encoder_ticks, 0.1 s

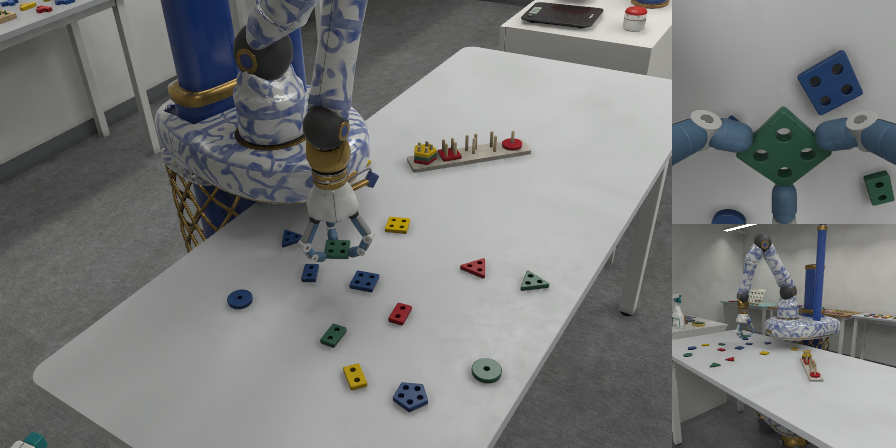R joints -17 35 -37 141 61 23 -41, 334 -88 65, -1 -1 -100, 84 -55 -1, 47, tips 0 -31 134, 27 15 135, -27 16 134. Torso joints 538. Base. Camera 1133 -716 833, -64 51 -57, 66 75 -7
1853,2441,1623,3647,2743,2304,1579,47,0,-31,134,27,15,135,-27,16,134,538,0,0,2048

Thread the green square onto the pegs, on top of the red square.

1749,2424,1648,3670,2748,2280,1669,32,0,-23,131,17,10,131,-17,10,130,538,0,0,2048
